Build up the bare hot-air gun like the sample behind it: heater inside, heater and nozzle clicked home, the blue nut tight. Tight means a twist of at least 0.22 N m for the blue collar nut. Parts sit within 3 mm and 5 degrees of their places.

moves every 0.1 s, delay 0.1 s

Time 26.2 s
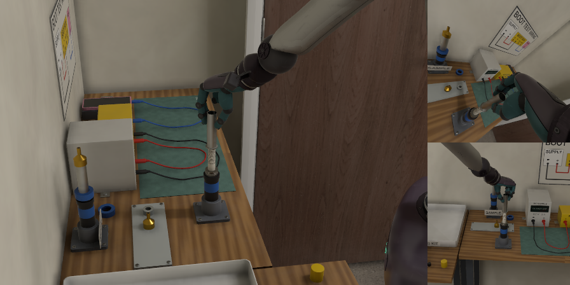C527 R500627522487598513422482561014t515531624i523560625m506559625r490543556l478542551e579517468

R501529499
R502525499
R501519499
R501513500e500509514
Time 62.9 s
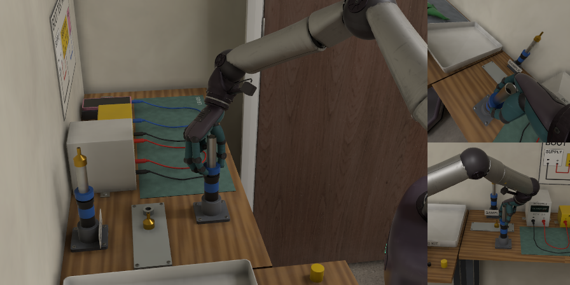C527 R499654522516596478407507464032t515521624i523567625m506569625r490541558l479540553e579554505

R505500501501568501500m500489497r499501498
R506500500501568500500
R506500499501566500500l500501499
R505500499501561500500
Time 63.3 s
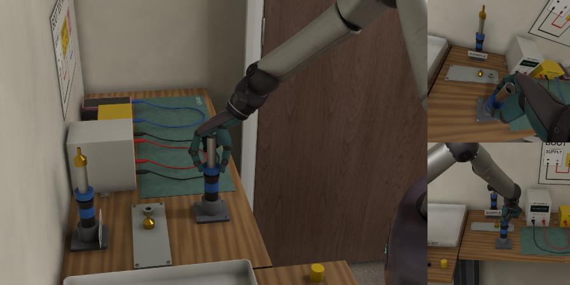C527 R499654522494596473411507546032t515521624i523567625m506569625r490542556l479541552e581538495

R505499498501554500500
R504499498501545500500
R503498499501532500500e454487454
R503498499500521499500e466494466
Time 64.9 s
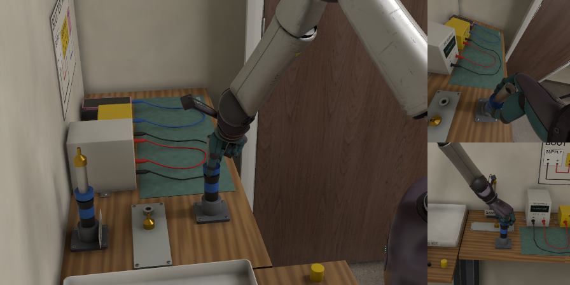C527 R500654523473596504536507593032t514520624i523567625m506568626r490542556l478542551e544532459

R500499494499568500500e475530506
R498499494499568500500e478536519
R497499494499568501500e489542541
R497500495499567501500e501548558
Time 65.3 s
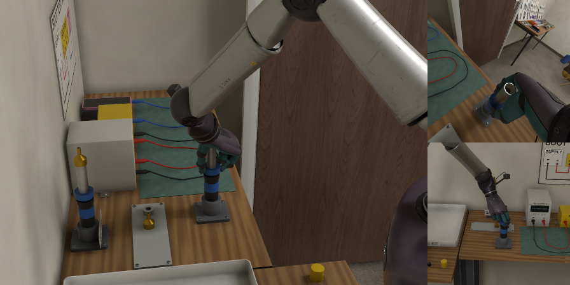C527 R500654522485596523594507535032t514521624i523567625m506569626r490542556l478542551e536544466

R496500496499567501500e509555566
R497499498499562500500e511555557
R498499499499542500500
R499499499500521500500
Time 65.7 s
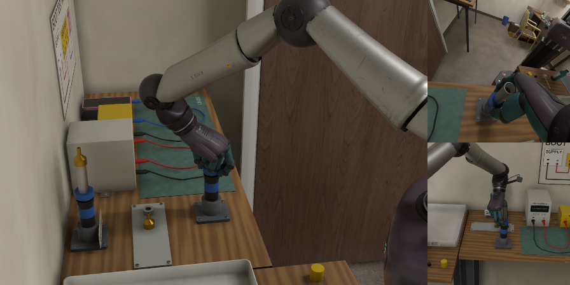C527 R500654522505596526590507458032t516521624i524568625m506569626r490542556l478542551e540561485

R500499498500506501500
hold
hold
Rt500516497i499492498m500492497r500501500
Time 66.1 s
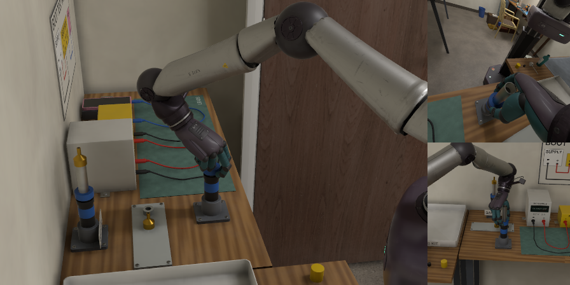C527 R500654522508596525585506448032t516521624i524568625m506569626r490542556l478542551e540563486

Rt500505499i500498499m500497499r500501500
Rt500499500i500501500m500501500r500499500
Rt500497500i500504500m500504500r500499500
Rt500495500i500507500m500507500
Rt499495500i500509500m500508500r500499502l500500503
Rt499497500i500506500m500505500r500499506l500499503
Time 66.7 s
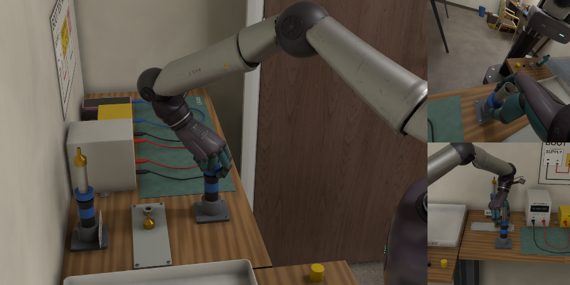C527 R500654521508596525585507448042t516517625i524573625m507574626r490542556l478542551e540562486

Rt499501500i500502500l501498506
R501499500500495500500
R503499500500476500500r500500502l500500503
R504499500501455500500r500500502l500500502
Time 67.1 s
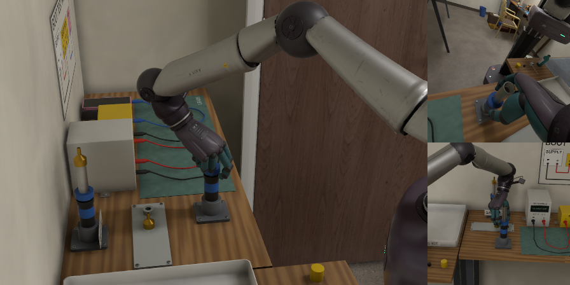C527 R500654521506596525587507452046t515516625i524577625m507578626r490541562l479540557e540561485

R505499501501440500500r500500502
R504499501500435500500r500500502l501499502
R504499502500434500500r500500502
R504499502500435500500
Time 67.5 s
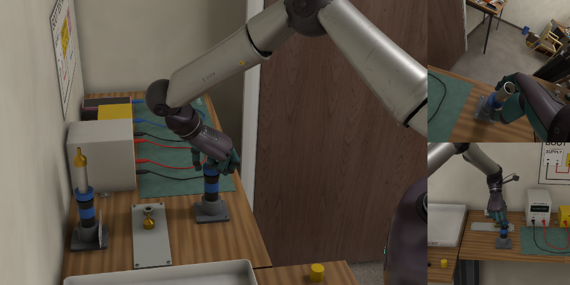C527 R500654522488596524597507521046t515517625i524577625m507578626r490540565l479539559e546546481

R503499502500435500500
R502499503500435500500
R501499503500434500500
R501499503500434500500
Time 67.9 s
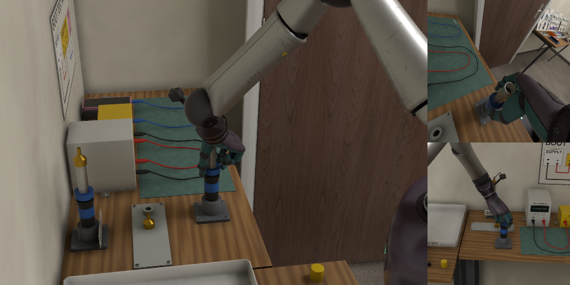C527 R500654522474596508552507585046t515517625i524577625m507578626r490540566l479539560e558535480

R501499502500434500500
R501499502500435500500
R501500502500435500500
R500499502500435500500
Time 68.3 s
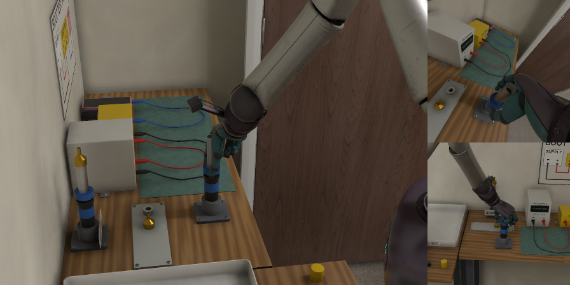C527 R499654522477596487474507596046t515517625i524577625m507578626r490540566l479539560e569531483

R499499502500434501500
R498499502500434501500e507519523
R499500502500435501500
R499499501499435500500
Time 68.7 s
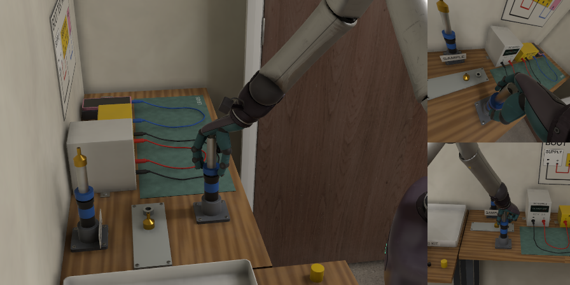C527 R499654522494597474412507547046t515517625i524577625m507578626r490540566l479539560e572537490

R499499500499435500500
R499499499500434500500
R498500499500434500500
R499500498500435500500
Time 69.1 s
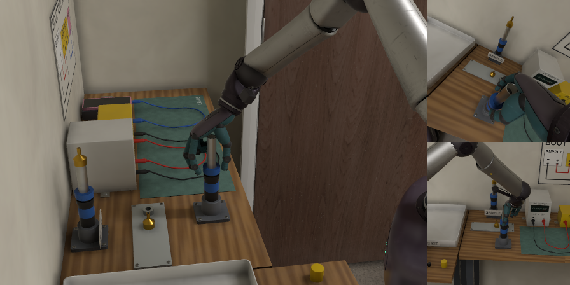C527 R499654522514597478405507468046t515517625i524577625m507578626r490540566l479539560e566550498

R499500497500435499500
R499499497500440499500t500505500i500495500m500494500
R499499498499459499500
Rt500505500i500495500m500494500
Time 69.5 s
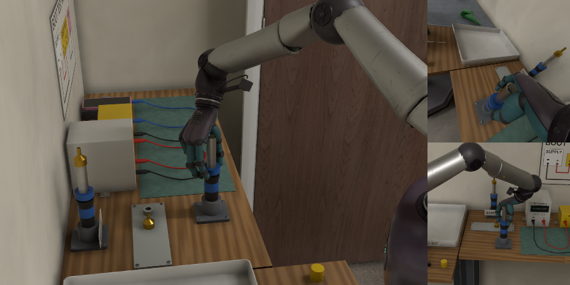C527 R500654522526597495454507412041t515518625i524575625m507575626r490540566l479539560e554565498

Rt500500499i500495500m500494500
Rt499499500i500495500m500494500
Ri500495500m500498499
Ri500494500
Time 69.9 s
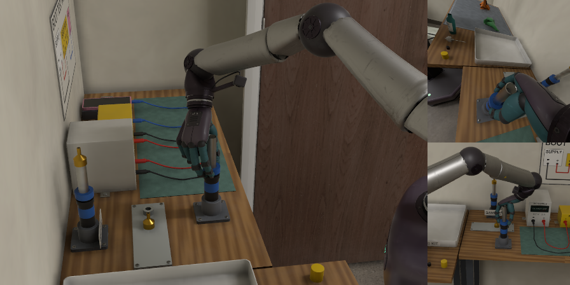C527 R499654522527596496463506407036t515517625i524569626m507569626r490540566l479539560e553566498

Rt500503500i500499500m500497499
Rt501512498i499496499m499493498r500500499l500500499
R501499500t501520496i498492497m499490497r500500497l500500497
R501499500501505500500t501517496l501500497
R501499501501524500500t501518496i499491497m500490497r500500497
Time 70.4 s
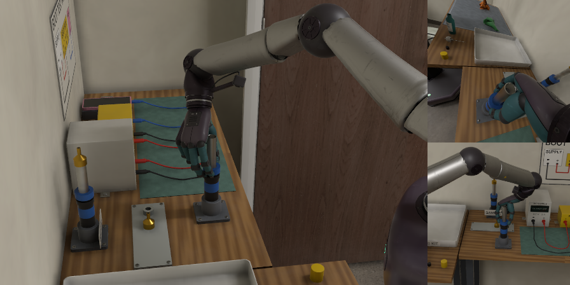C527 R499654522527596496462507408033t515519624i524567625m506568625r490540564l479539558e553566498

R501499502500545501500t502518496i499490498m500490497r500500497l501501497e526470503
R502499503500559501500t502519496m500490497
R503499503500564500500t502521495m500489496r500500497
R504499503500565500500t503523495i498489497m499488496r500501497l500500498
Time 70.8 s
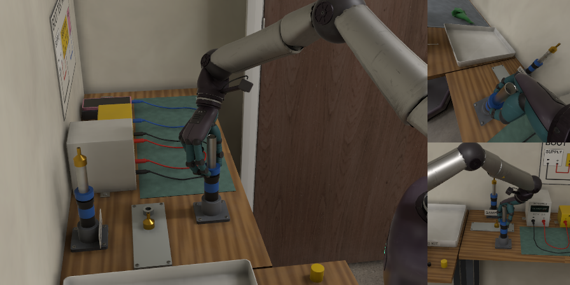C527 R499654522521596483421507440033t515519624i524567626m506567625r490540560l479540555e563554498

R505499502500566500500l500500498
R506499502500566500500m499488496r500501497l500500498
R506499501501565500500l500501498
R506499500501565500500
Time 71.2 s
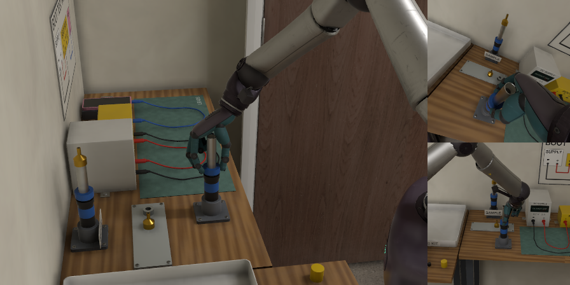C527 R499654523502596473401507515032t514520624i524567626m506567625r490541557l479540552e572539493

R506500499501565500500r499501499
R506500498500565500500
R506499497500565500500e484487479
R505499496500565499500e473492477
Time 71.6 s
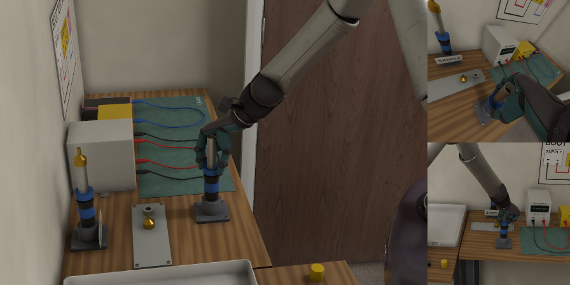C527 R499654523482596479442507581032t515520624i524567626m506567625r490542556l478541551e572532486

R504499495500565499500
R503499495500565499500
R502499494500565499500
R501499494500565499500
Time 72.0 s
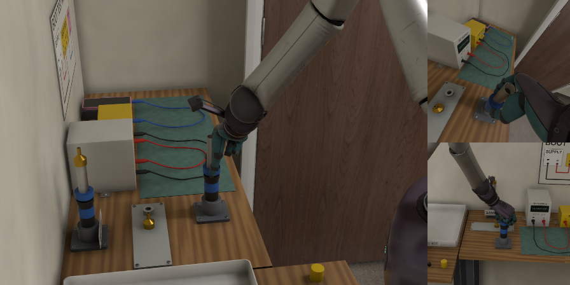C527 R500654523472596498518507598032t515519625i524567626m506567625r490542556l478541551e560533480

R500499494500565499500
R499499494500565500500
R498499494499563500500
R497499495499559500500
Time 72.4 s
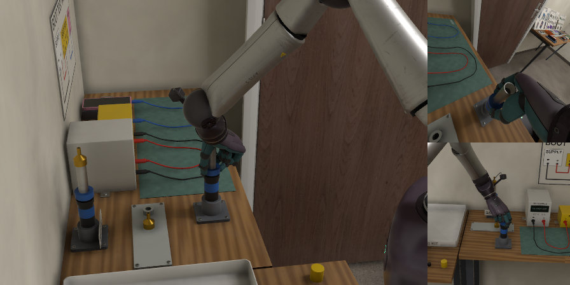C527 R500654522479596519583507555032t513520624i524567626m506567626r490542556l478541551e548543480

R497499495499554500500t506523494r500501499l500501500
R498500495499546500500m499486495
R498500495499539500500t507522495m499484494
R498500495499531500500
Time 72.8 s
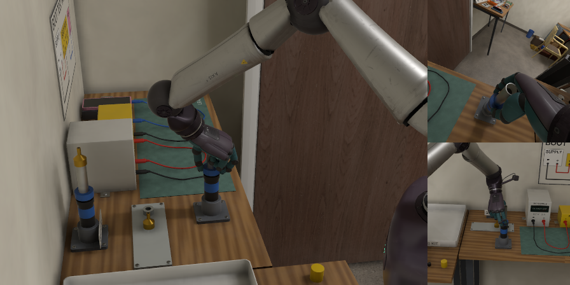C527 R500654522495596527600507495031t511521624i525566625m506569626r490543556l478542551e542554483

R499500496500525501500
R499499497500515501500t509521495i497489496
hold
Rt510522495i497488496m499486494
